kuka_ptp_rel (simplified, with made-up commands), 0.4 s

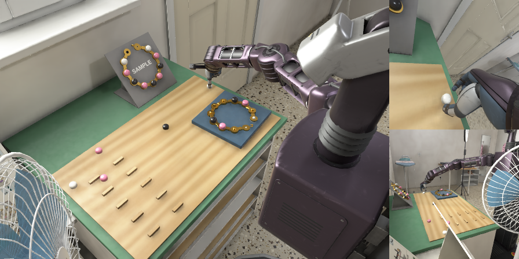R joints 80 40 -111 39 68 -48 72, 628 -449 34, 0 0 -100, 61 -79 0, 20, tips 13 17 104, 13 62 105, 6 37 62, -9 34 56, -18 33 50. Torso joints 580. Base. Camera 18 370 793, 45 -54 -71, -77 -64 0

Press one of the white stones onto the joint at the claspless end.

PTP_REL {A1 -1.66, A2 -1.51, A3 0.40, A4 -3.05, A5 0.11, A6 1.15, A7 -0.17}
GRIP(18.3)
SET_thumb({thumb_x -0.1, thumb_y 2.5, thumb_z 0.0})
SET_index({index_x 0.0, index_y -2.0, index_z 0.0})
